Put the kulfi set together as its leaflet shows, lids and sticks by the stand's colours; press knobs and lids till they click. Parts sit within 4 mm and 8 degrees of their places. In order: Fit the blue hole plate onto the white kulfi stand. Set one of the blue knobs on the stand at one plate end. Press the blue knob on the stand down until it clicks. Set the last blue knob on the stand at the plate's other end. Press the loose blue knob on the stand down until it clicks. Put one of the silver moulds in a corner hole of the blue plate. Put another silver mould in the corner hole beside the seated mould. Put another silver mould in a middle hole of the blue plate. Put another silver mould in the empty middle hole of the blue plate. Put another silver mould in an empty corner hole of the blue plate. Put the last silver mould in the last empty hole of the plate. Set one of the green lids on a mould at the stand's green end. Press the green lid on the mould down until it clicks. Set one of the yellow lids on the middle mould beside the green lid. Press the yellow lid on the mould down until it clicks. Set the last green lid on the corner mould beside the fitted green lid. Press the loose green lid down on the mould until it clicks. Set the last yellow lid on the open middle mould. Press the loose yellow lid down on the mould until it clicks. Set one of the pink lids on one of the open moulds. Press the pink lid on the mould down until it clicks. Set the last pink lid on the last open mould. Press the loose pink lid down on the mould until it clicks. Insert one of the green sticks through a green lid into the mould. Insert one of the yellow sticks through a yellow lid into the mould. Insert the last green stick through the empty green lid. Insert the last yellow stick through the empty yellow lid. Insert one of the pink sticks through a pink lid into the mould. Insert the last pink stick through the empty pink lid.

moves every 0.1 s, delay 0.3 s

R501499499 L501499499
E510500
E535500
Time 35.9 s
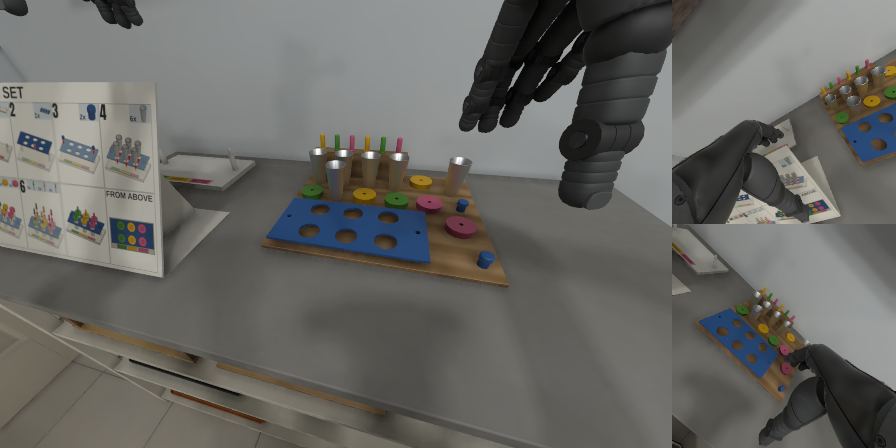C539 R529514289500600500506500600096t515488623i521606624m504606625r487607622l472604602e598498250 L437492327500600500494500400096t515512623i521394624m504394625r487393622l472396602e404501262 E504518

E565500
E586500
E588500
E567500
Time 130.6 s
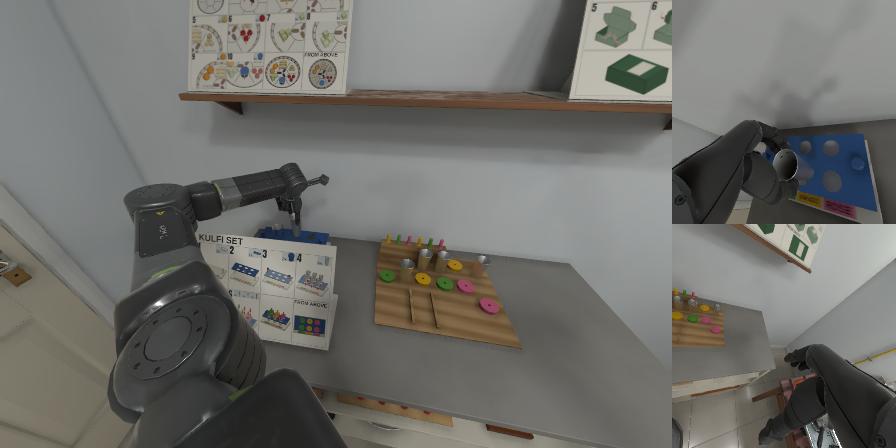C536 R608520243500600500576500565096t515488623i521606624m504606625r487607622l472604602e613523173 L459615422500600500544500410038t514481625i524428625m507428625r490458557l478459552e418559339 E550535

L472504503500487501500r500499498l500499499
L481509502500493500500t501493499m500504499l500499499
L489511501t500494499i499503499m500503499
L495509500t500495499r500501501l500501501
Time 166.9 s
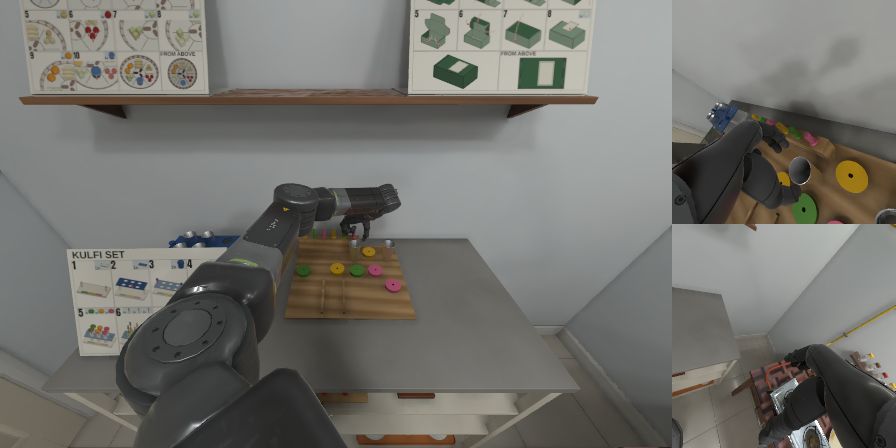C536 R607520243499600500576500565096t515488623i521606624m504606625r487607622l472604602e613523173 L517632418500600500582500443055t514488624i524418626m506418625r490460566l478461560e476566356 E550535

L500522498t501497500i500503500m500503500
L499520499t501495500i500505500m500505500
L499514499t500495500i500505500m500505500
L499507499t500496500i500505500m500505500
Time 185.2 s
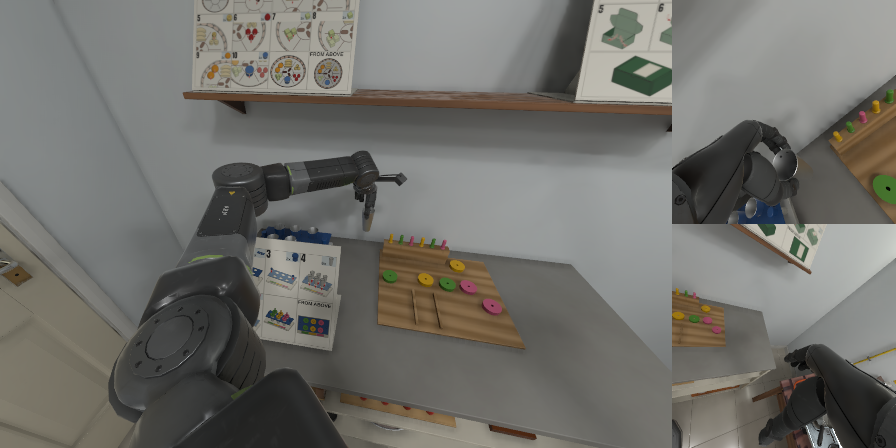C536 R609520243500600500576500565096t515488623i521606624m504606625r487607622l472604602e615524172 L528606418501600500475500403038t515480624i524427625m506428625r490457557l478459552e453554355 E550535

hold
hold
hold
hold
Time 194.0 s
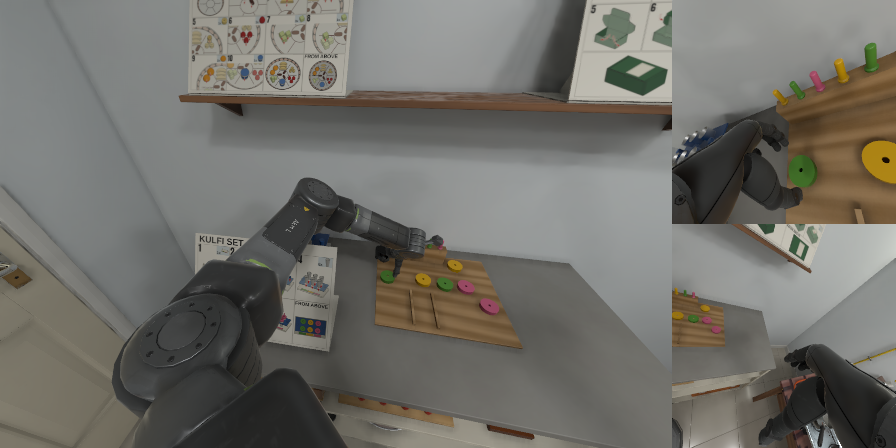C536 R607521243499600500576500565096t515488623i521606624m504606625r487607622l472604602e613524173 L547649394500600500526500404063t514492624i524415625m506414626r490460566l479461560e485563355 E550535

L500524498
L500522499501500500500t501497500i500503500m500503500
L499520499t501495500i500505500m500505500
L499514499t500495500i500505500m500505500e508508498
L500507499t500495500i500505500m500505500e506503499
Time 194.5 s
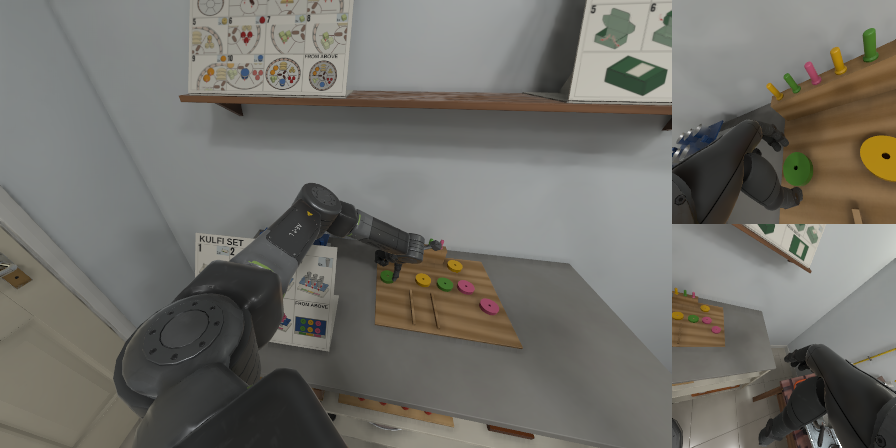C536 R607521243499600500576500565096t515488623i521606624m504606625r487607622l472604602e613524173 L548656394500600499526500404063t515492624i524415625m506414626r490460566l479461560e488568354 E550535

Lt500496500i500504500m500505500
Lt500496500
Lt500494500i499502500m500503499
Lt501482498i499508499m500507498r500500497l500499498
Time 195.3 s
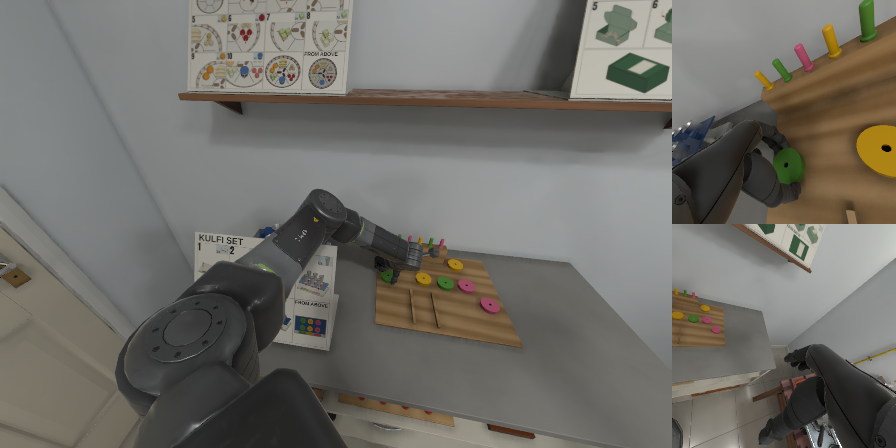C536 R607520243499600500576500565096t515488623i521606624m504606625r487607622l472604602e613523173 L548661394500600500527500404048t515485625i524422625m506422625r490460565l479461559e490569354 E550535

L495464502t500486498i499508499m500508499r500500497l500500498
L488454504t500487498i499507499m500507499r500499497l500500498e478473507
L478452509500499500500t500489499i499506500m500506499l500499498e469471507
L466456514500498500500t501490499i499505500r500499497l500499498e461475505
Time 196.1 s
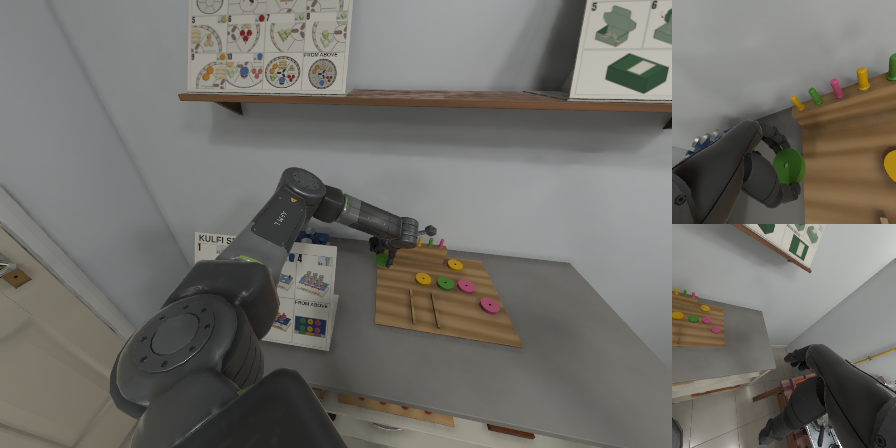C536 R607520243499600500576500565096t515488623i521606624m504606625r487607622l472604602e613523173 L539640398500600501528501404048t515485624i524423626m506422625r490459558l479460553e476557357 E550535

L446492523500497500500t500490499m500505499
L446492523t500488499i500505500m500506499
L447492522501498501500t500487499
L446493522501497501500i499506499
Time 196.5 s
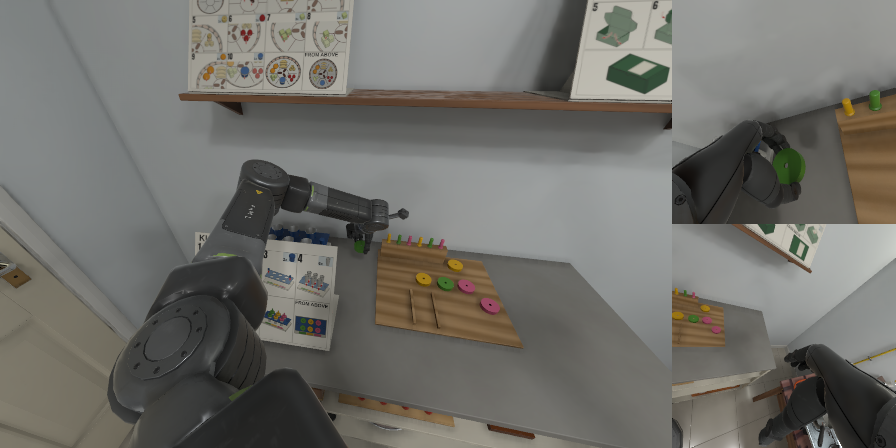C536 R607520243499600500576500565096t515488623i521606624m504606625r487607622l472604602e613523173 L519633406500600500531500405048t515486624i524423625m506423625r490457556l478459552e458554357 E550535

L446492522500497500500t501489499l500499499
L446492523500497500500t501490499i499505499m500506499
L447492523t501491499m500505499
L447492523501497500500i499504500
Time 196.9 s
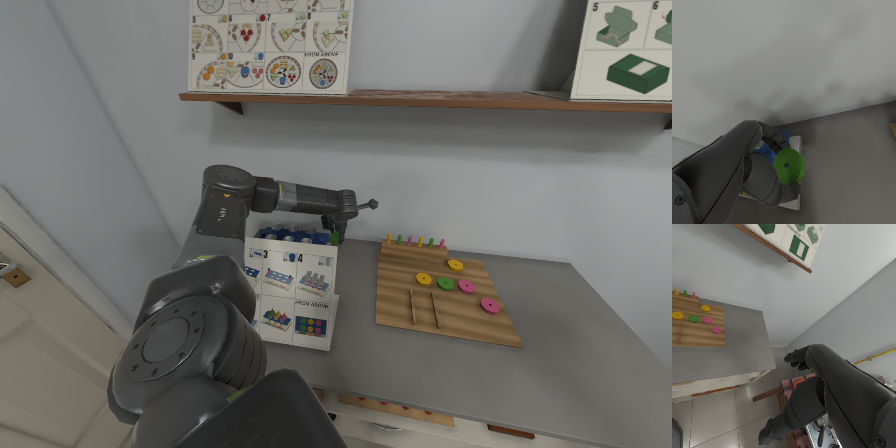C536 R607520243499600500576500565096t515488623i521606624m504606625r487607622l472604602e613523173 L498631416500600500534500406047t515485625i524423626m506422626r490457556l478459552e443555353 E550535

L447492522501497500500l500500501
L447492522501497500500
L447492522500498501500
L447492522500498500500
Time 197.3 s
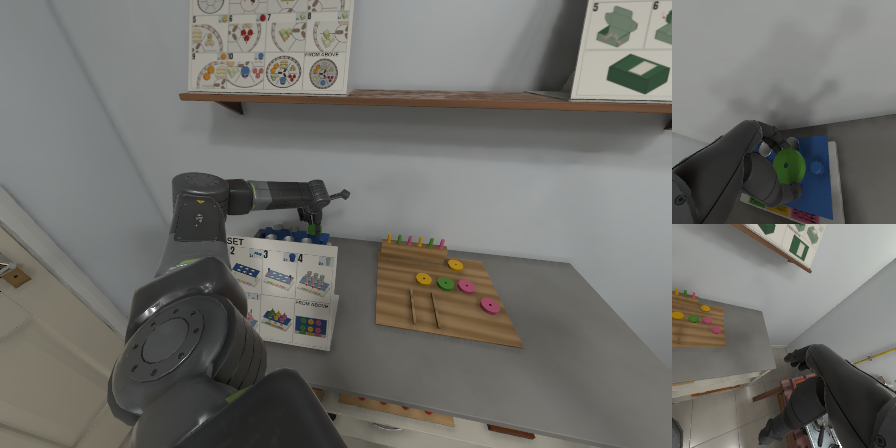C536 R607520243500600500576500565096t515488623i521606624m504606625r487607622l472604602e613523173 L476628425500600500537500407048t515486625i524423625m506422626r490457556l478458551e431557348 E550535

L449493521500497500500
L455495519501497500500
L464499516
L474506511501499501500
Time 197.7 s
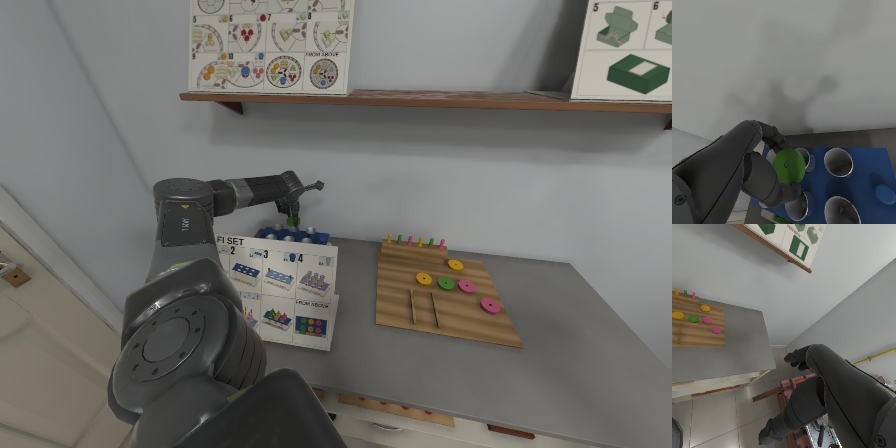C536 R608520243500600500576500565096t515488623i521606624m504606625r487607622l472604602e614523173 L454626435500600500541500409048t515486625i524423626m506422626r490457556l478458551e426558345 E550535

L487509506e506499504
L495509502e505499503
L500506500e503500502
L501505498e501502501
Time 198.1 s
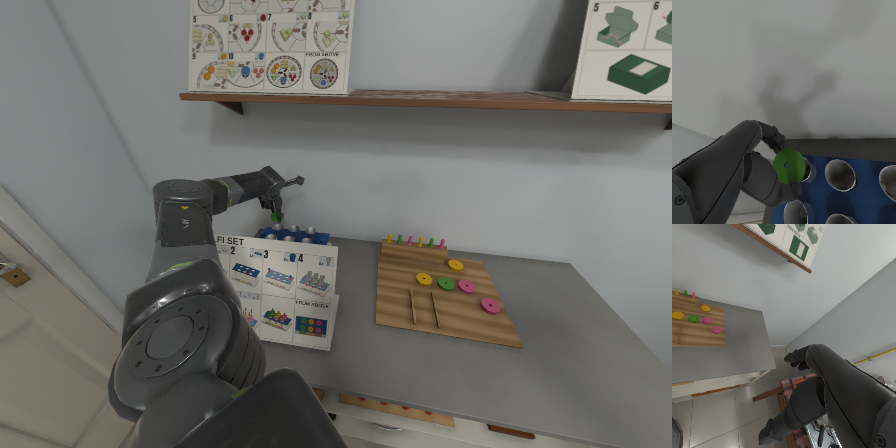C536 R608520243500600500576500565096t515488623i521606624m504606625r487607622l472604602e614523173 L438626441500600500543500410048t515486625i524423626m506422626r490457556l478458552e426559345 E550535

L501502499e501502501
Le501500501
hold
L501499499
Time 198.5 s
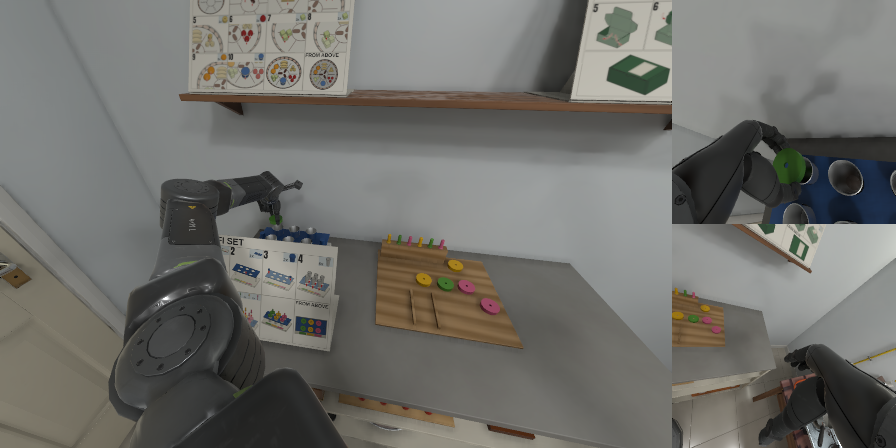C536 R608520243499600500576500565096t515488623i521606624m504606625r487607622l472604602e614524173 L437630442499600500543500410048t515486625i524423626m506422626r490457556l478458552e427559346 E550535

hold
Lt500492499i500504499m499504499r500500501l501501500
hold
hold
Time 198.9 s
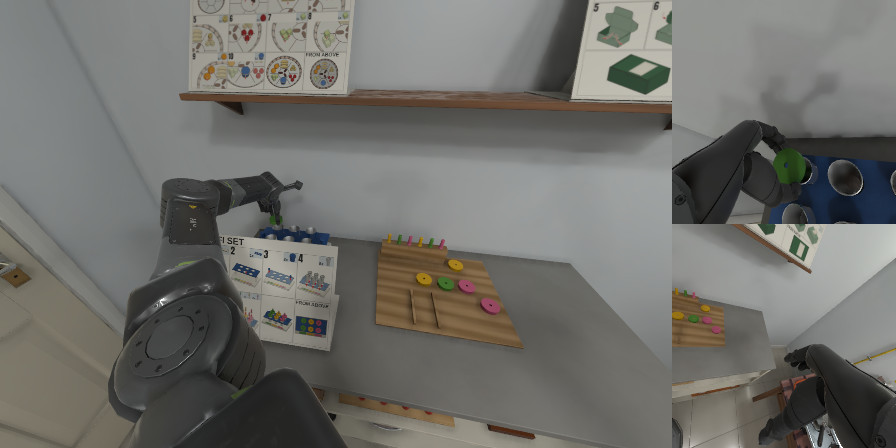C536 R608520243500600500576500565096t515488623i521606624m504606625r487607622l472604602e614524173 L437630442500600500543501410048t515486625i524423626m506422626r490457556l478458552e428559346 E550535

L501501498502500501500t501488499i500505500m500505499r499500500
L502504497505500502500t501487499m500506499r499500499
L502507496507500503500t501487498i500506499
L502507496508500504500t500488499i499506499l500499499
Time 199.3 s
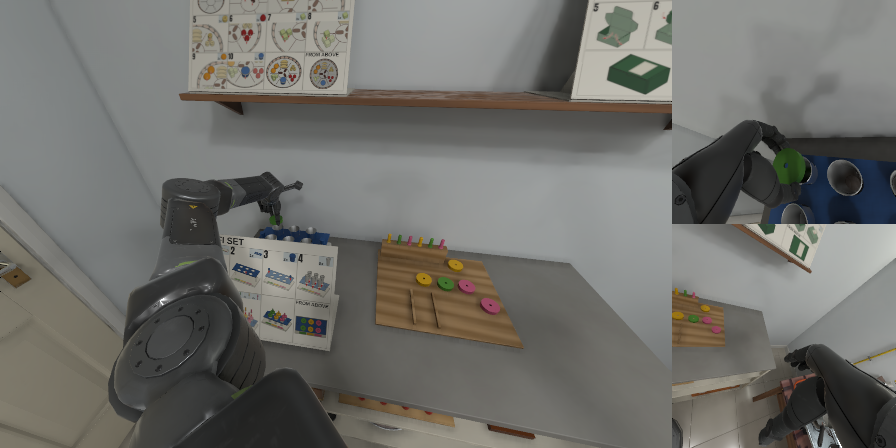C536 R608520243500600500576500565096t515488623i521606624m504606625r487607622l472604602e614524173 L437630442500600500543501410048t515486624i524423625m505423626r490457557l478459552e428559346 E550535

L502507496508500504500t500490499i499505499m500505499
L503506496507500503500t500491499
L503506496506500503500
L503505497505500502500t501491499i500504500
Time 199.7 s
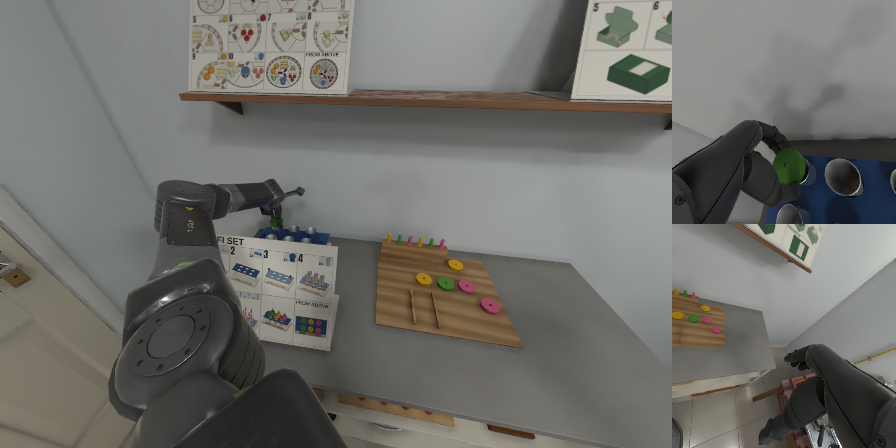C536 R608520243500600500576500565096t515488623i521606624m504606625r487607622l472604602e614524173 L437633441495600509543510410047t515485624i524423625m506422626r489457557l478459551e425559345 E550535

L502504498504500501500
L501504499
L499502502
L498500504499500500500
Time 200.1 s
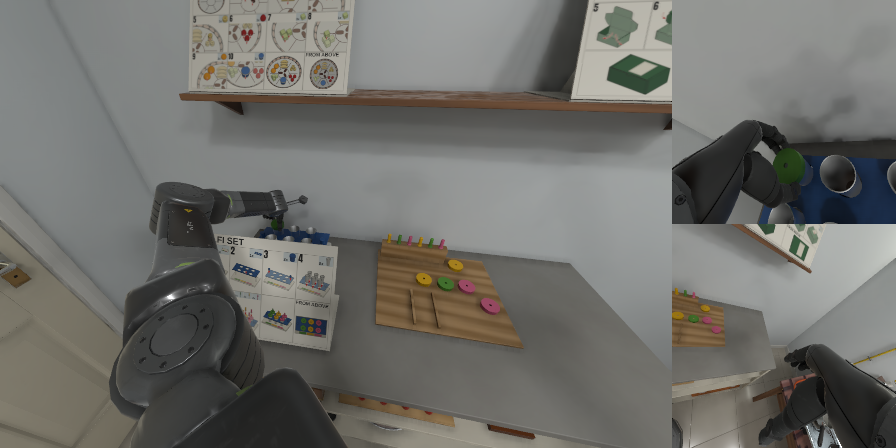C536 R608520243500600500576500565096t515488623i521606624m504606625r487607622l472604602e614524173 L438636441491598518542520412048t515486625i524423625m506422626r489457556l478458551e424560344 E550535

L498500504494500498500
L498501503490500496500
L499501503487500494500t500492499m500504499l501501501
L499501502487500494500i499504499
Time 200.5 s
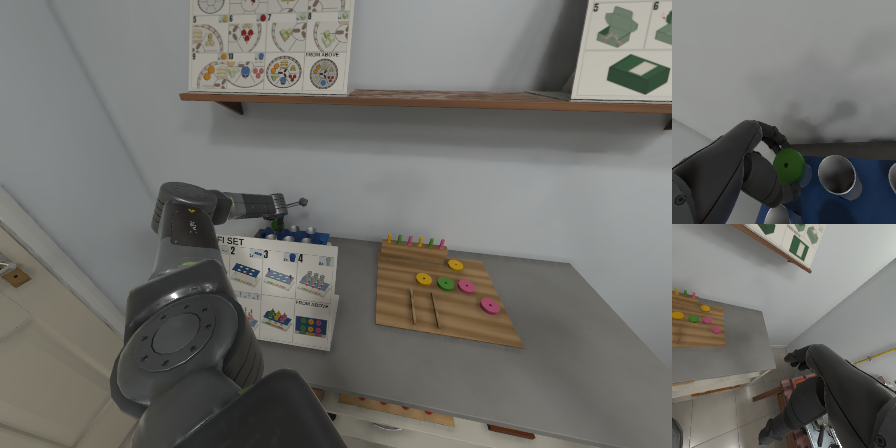C536 R608520243500600500576500565096t515488623i521606624m504606625r487607622l472604602e614523173 L438637442491598519542521412048t515486625i524423626m506422626r489457556l478458551e426560345 E550535

L501501501492500496500r500500501
L502502498t500490499
Lt501488499i500505500m500505499r500500499
L500500497t501487499i500506500m500506499
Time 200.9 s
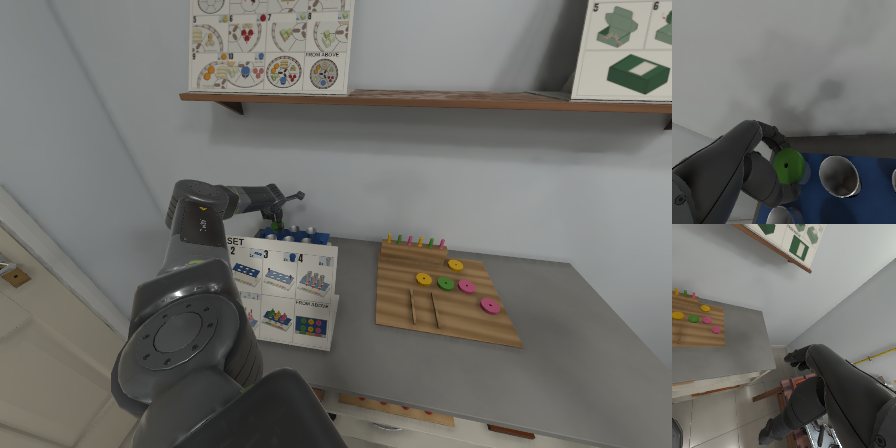C536 R608520243500600500576500565096t515488623i521606624m504606625r487607622l472604602e614523173 L437639442498600502543503410048t515486624i524423626m506422626r489457556l478459551e431561348 E550535

Lt501487498i499506499l500499499
Lt501489499
Lt501490499i499505499m500505499
Lt500495500i500503500m500503500
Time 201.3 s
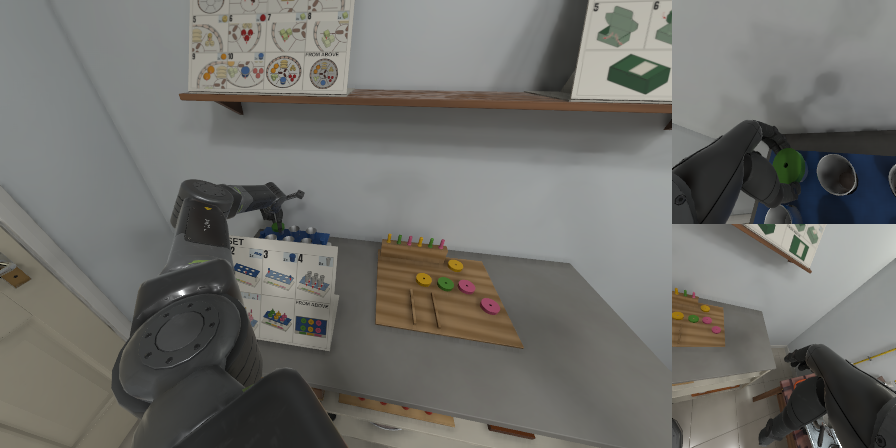C536 R608520243500600500576500565096t515488623i521606624m504606625r487607622l472604602e614524173 L438640442500600500543500410047t515485625i524423626m506422626r490457557l478459552e432561348 E550535

Lt500499500i501500500m500500501l500501501
Lt500501500i500499500m500499500
Lt500501500i500498500m500498499
Lt500502500i500498500m500498499
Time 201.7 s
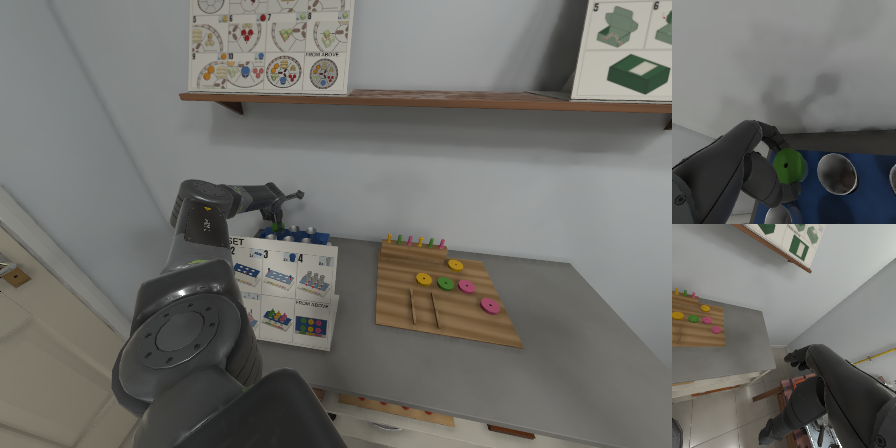C536 R608520243500600500576500565096t515488623i521606624m504606625r487607622l472604602e614524173 L438640442500600500544500410048t515486625i524423625m506422626r490457556l478458551e432561348 E550535

Lt500502500i500497500m500497500
Lt500503500i500495500m500496500r500501504l501501502
Ll502502503
Lt500501500i499498500r501503504l501501505
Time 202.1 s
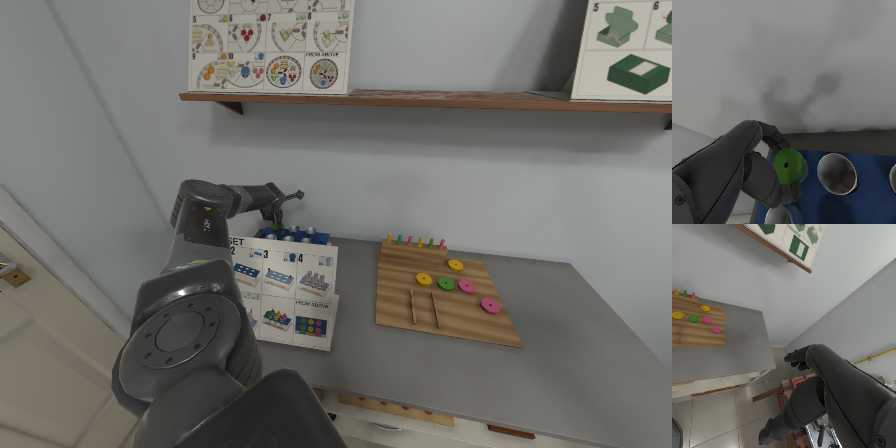C536 R608520243500600500576500565096t515488623i521606624m504606625r487607622l472604602e614524173 L438640442500600500544500410052t515487625i524421625m506420626r490457556l478459551e432561348 E550535

Lr500501505
L501495499m501500500r500501505l500500502
L501489499r500499503l500500502
L500487498r500500502
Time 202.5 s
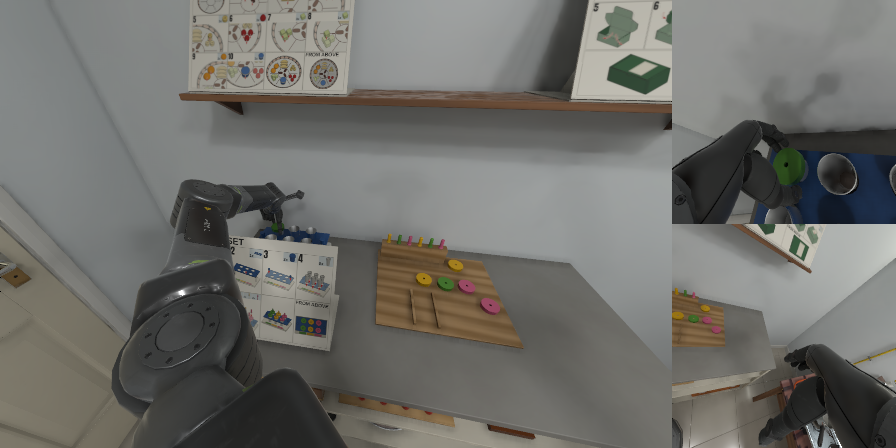C536 R608520243500600500576500565096t515488623i521606624m504606625r487607622l472604602e614524173 L438640442500600500544500410059t515490625i524416625m506416626r490459560l479461555e432561348 E550535

L499490497l500500502
Lr500500501
L500497498
L501498499l501500501
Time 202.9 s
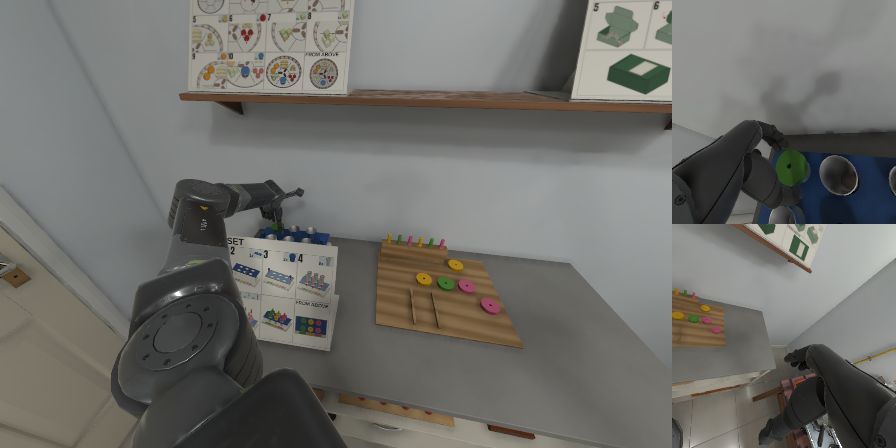C536 R608520243500600500576500565096t515488623i521606624m504606625r487607622l472604602e614524173 L438637442500600500544500410059t515490625i523416625m507416626r490460565l478461558e430560347 E550535

Lt500495500i500505500m500506500
Lt500490500i500511500m500512500
Lt500489500i500512500m500513500
Lt500490500i500512500m500513500
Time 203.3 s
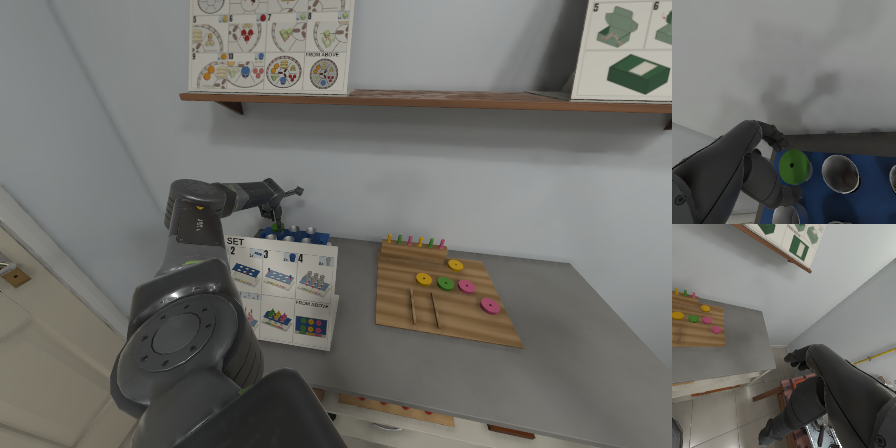C536 R608520243500600500576500565096t515488623i521606624m504606625r487607622l472604602e614524173 L437636442500600500544500410058t515490625i523416625m507416626r490460566l479461559e429560347 E550535

Lt500490500i500505500m500506500
Lt500496500i500506500m500505500
Lt500495500
Lt500496499i500503499m500504499
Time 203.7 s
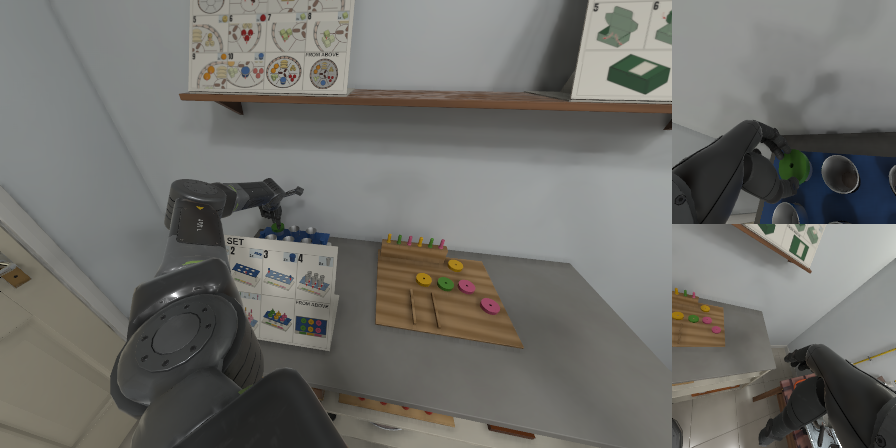C536 R608520243500600500576500565096t515488623i521606624m504606625r487607622l472604602e614524173 L437636442500600500544500410031t515477625i523431626m507432626r490460566l479461560e429560347 E550535

Lt501490498i500505499m499505498r500500498l500500498
Lt500499500i500501500m499500500r500501500l500501500
L500499499r500500501l500500501
L500501499m500497501r500500501l500500501
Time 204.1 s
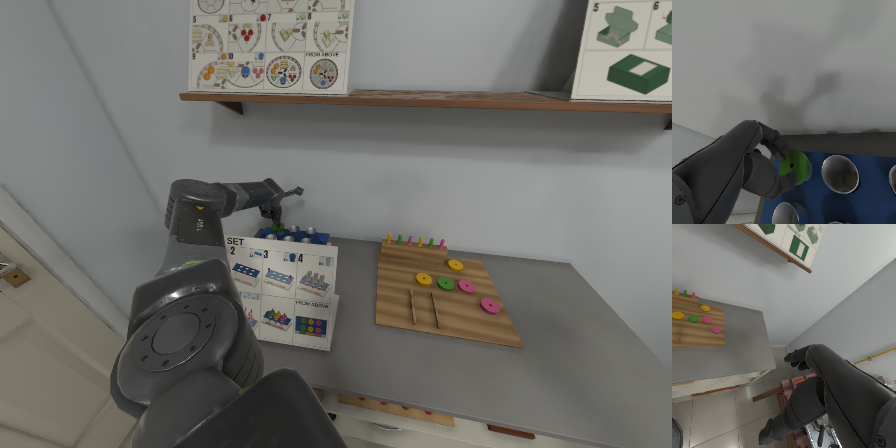C536 R608520243500600500576500565096t515488623i521606624m504606625r487607622l472604602e614524173 L437636442500600500544500410020t515471624i523436625m507437625r490460566l479461560e429560347 E550535

L500505499i500499500
L501508499
L501510499
L500513499m501500500
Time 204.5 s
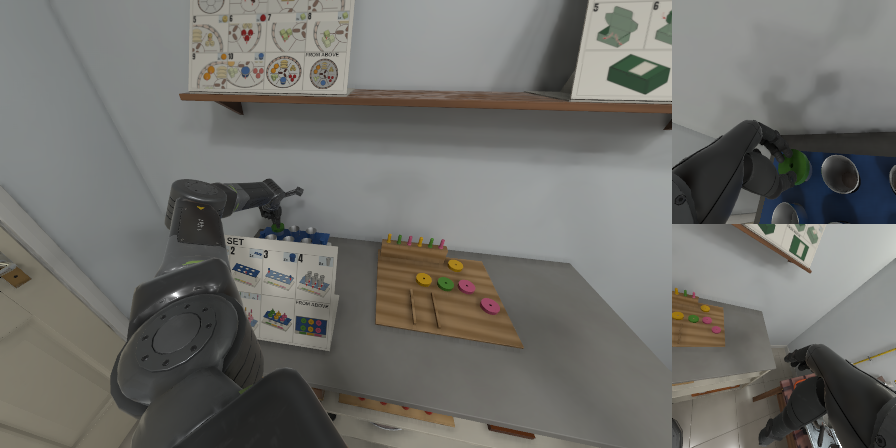C536 R608520243500600500576500565096t515488623i521606624m504606625r487607622l472604602e614524173 L437636442500600500543500410019t515470625i523436625m506436625r490460566l479461560e430560347 E550535

L500515499
Li501499501
hold
Lm500499501
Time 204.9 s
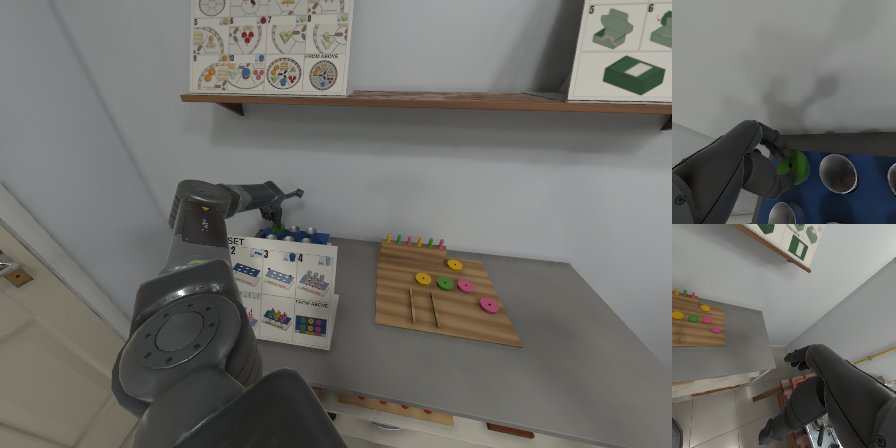C536 R607520243499600501576500565096t515488623i521606624m504606625r487607622l472604602e613524175 L437637443500600501544501410019t515471624i523436625m506436625r490460566l479461560e431561350 E550535

hold
Lt501501500
hold
L500512499t501503500i500497500m500497501
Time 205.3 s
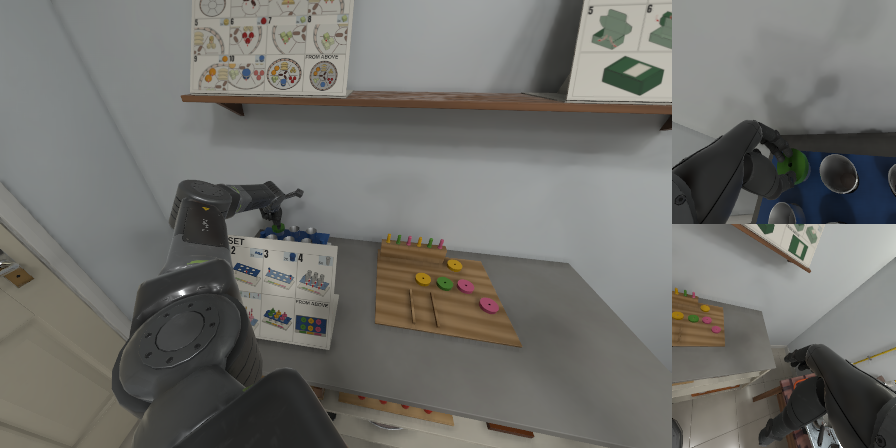C536 R607520244500600501576500565096t515488623i521606624m504606625r487607622l472604602e613524175 L437637443501600501544501410019t515470624i524436625m507436625r490460566l479461560e431561350 E550535

L499501499t501503500
L501487499t501506501i500494500m499495501
L511472496499502500500t501512501i500489500m499489501
L524464490500503500500t500513500i500487500m500487500
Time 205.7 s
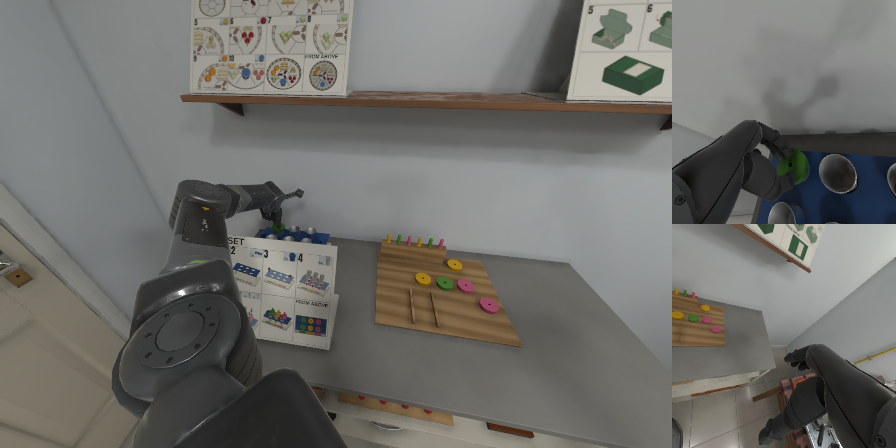C536 R607520244499600501576500565096t515488623i521606624m504606625r487607622l472604602e613523175 L437637443500600501544501410020t515470624i524435625m507435625r490460566l479461560e431561349 E550535

L540475482500504500500t499515500i500486500m500485499
L551492479500505500500t499511500i500490500
L557503479500506500500
L556507480500506500500m500498500
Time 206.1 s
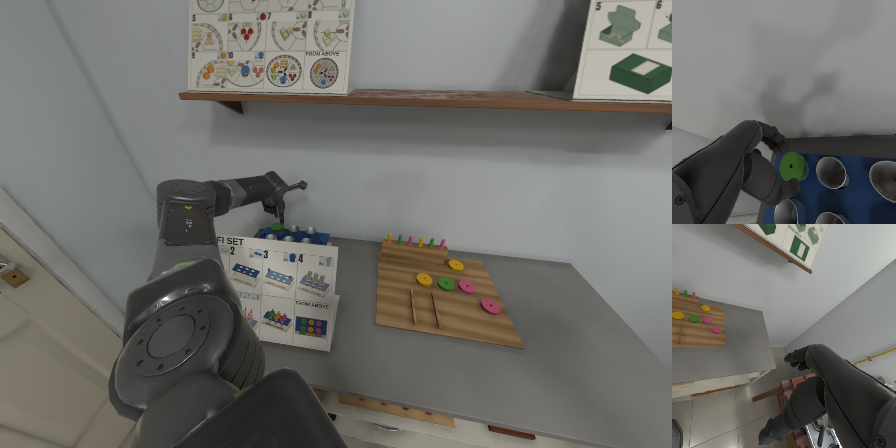C536 R608520243500600500576500565096t515488623i521606624m504606625r487607622l472604602e614523172 L444628439500600500541500409046t516483624i524422625m506422626r490460566l479461560e427559345 E550535

L557507479499506500500
L555506479499506500500e517496510
L556504478500506500500e520496510
L556504478500506500500e523497511
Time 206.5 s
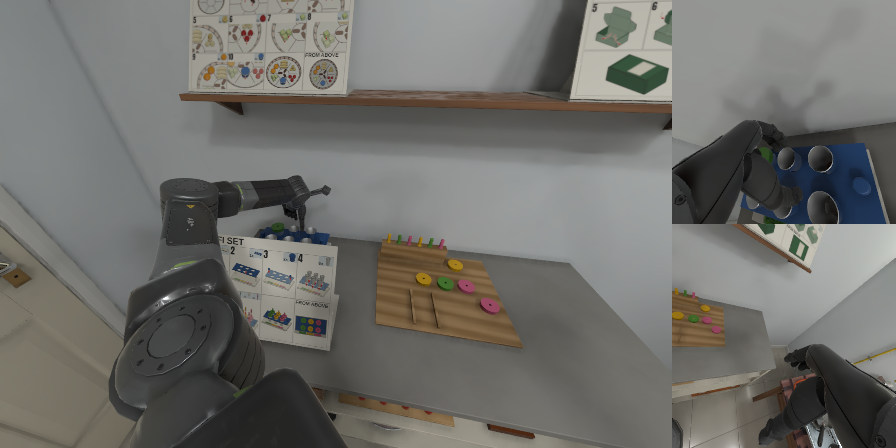C536 R607520243500600500576500565096t515488623i521606624m504606625r487607622l472604602e613523173 L466629432500600501534501406062t515492624i524414625m506415625r490460566l479461560e428558346 E550535

L556505478500506500500e526499511
L556505479500506500500e531497510
L556505479499506500500
L556505479499506499500
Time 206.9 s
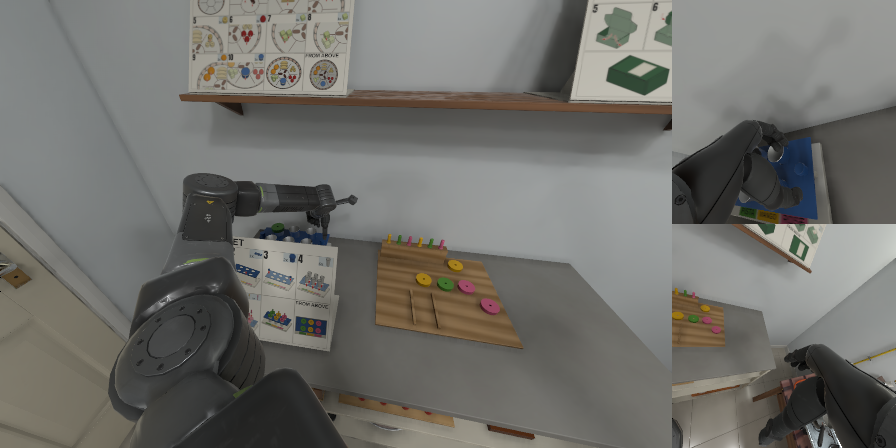C536 R608521243500600500576500565096t515488623i521606624m504606625r487607622l472604602e613524173 L489632423499600500526500403063t515492624i524414625m506414625r490460566l479461560e436558350 E550535

L556505478500506499500
L555505478500506500500e539501508
L555505478500506500500e542501506
L555504479500506500500e542501503
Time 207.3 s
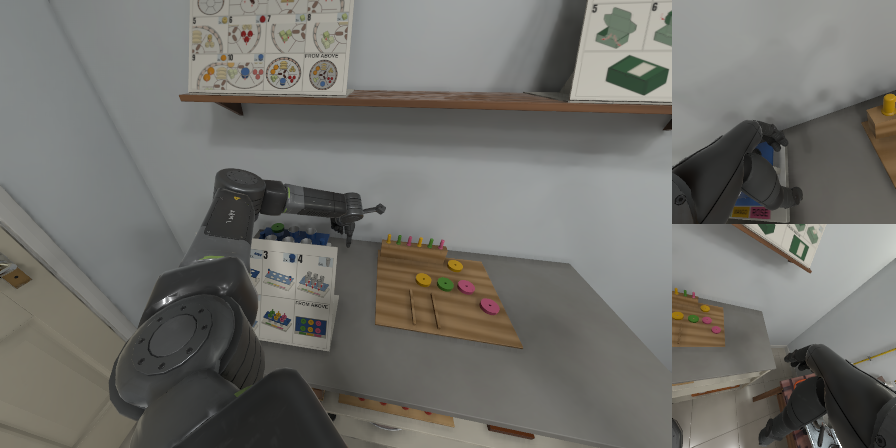C536 R607521243500600500576500565096t515488623i521606624m504606625r487607622l472604602e613524173 L511635415500600500517500402063t515492624i524414625m506414625r490460566l479461560e448557355 E550535

L556505478500506500500e544502501
L555504479500506500500
L555505478500506499500
L554505478500506499500
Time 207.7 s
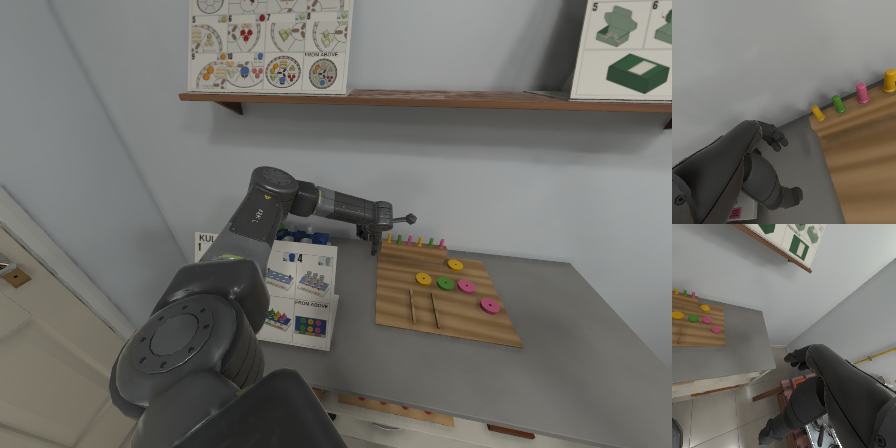C536 R607520243500600500576500565096t515488623i521606624m504606625r487607622l472604602e613523173 L534637407500600500509500400063t515492624i524414625m506414625r490460566l479461560e465558357 E550535

L555505478500506500500
L554505479501506500500e548509487
L550505480501506500500e546508485
L543507483500506499500e540509485
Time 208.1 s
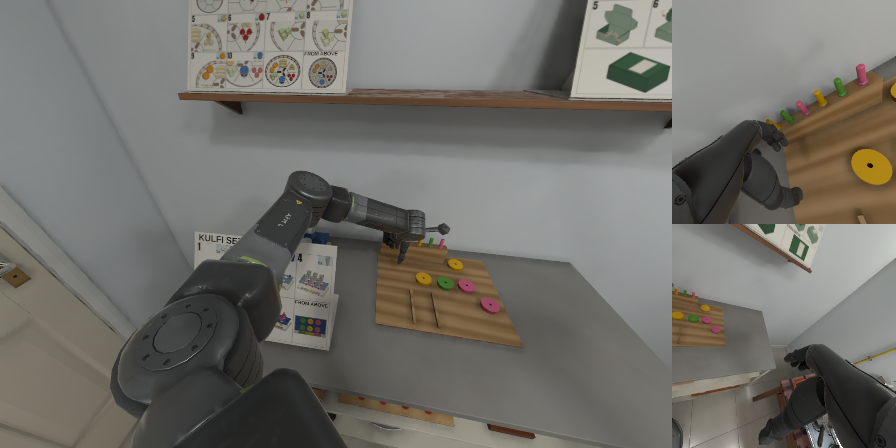C536 R607520243500600500576500565096t515488623i521606624m504606625r487607622l472604602e613523173 L556639399500600499501499400063t515492624i524414625m506414625r490460566l479461560e483560356 E550535

L530511488
L518513492
L507512496
L502508499
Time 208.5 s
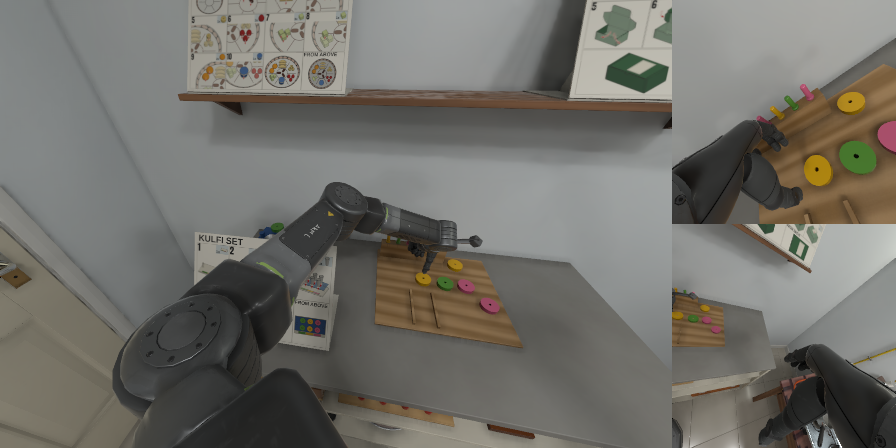C536 R607520243499600500576500565096t515488623i521606624m504606625r487607622l472604602e612523173 L576642392500600499493499400063t515492624i524414625m506414625r490460566l479461560e500564351 E550535

L499505500
L499503500
L499502500
hold
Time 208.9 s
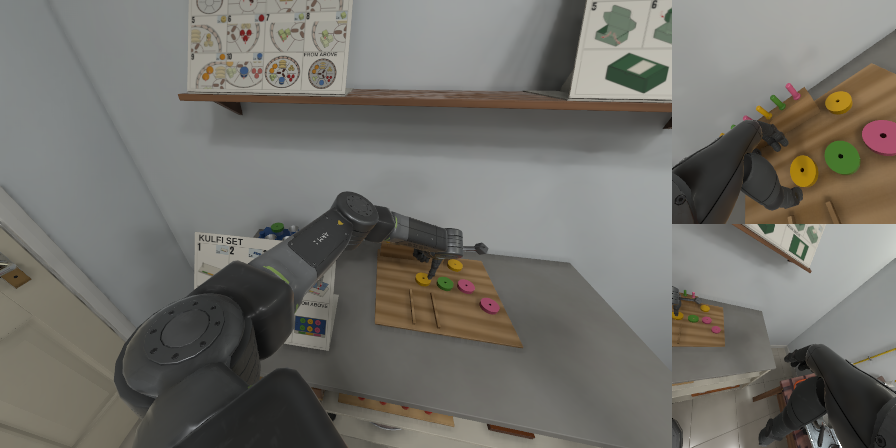C536 R607520243499600500576500565096t515488623i521606624m504606625r487607622l472604602e613523173 L579647391500600499492499400063t515492624i524414625m506414625r490460566l479461560e506568347 E550535

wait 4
L498499500
hold
hold
hold
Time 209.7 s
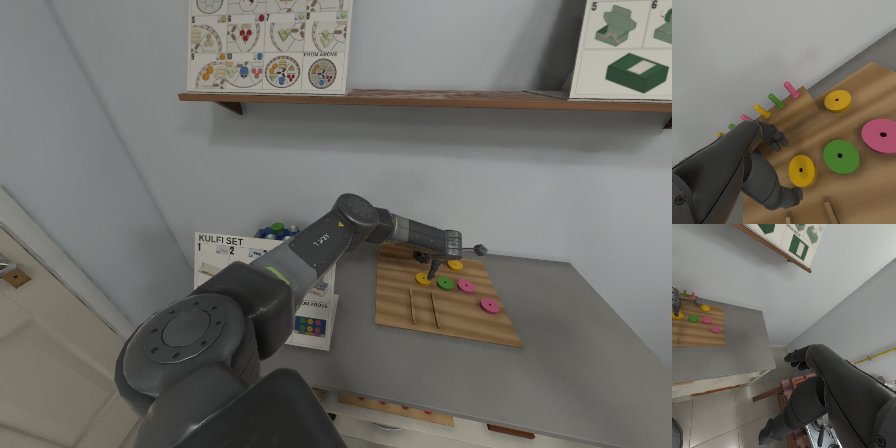C536 R607520243499600500576500565096t515488623i521606624m504606625r487607622l472604602e613523173 L579648391500600499492499400063t515492624i524414625m506414625r490460566l479461560e506568347 E550535

L499508500
L499517500501501500500
L498524499
L499522499t500497500i500503500m500503500
L499520499t500495500i500505500m500505500
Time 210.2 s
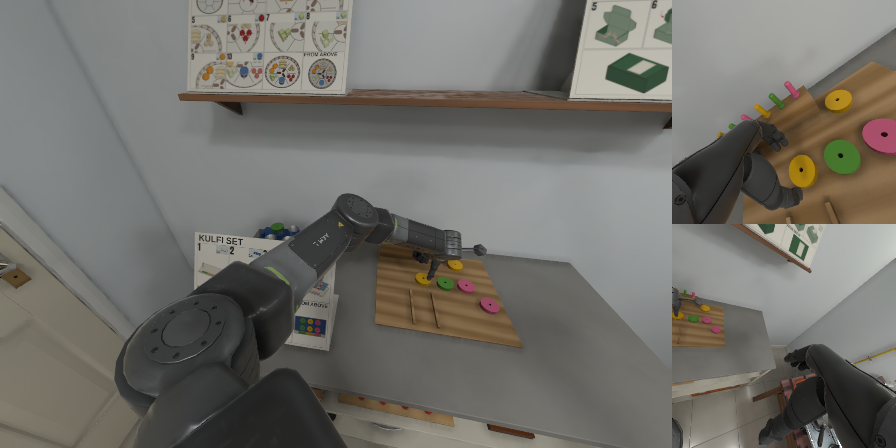C536 R607520243499600500576500565096t515488623i521606624m504606625r487607622l472604602e613523173 L579650391500600500492500400063t515492624i524414625m506414625r490460566l479461560e507571347 E550535

L499514499i500505500
L499507500t500496500i500505500m500505500
Lt500496500i500505500m500505500
Lt500496500
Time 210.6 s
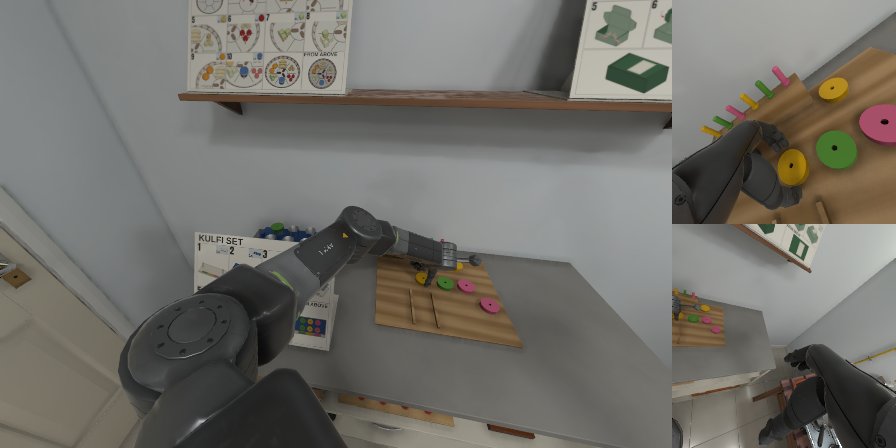C536 R607520243499600500576500565096t515488623i521606624m504606625r487607622l472604602e613523173 L579659391500600500491500400058t515490624i524417625m506417625r490460566l479461560e508575345 E550535

Lt501495500
Lt501482497i499508499m500507498r500500498l500500498
Lt502471494i499514498m500512497r500500497l501500497
Lt502474495i499513498r500500497
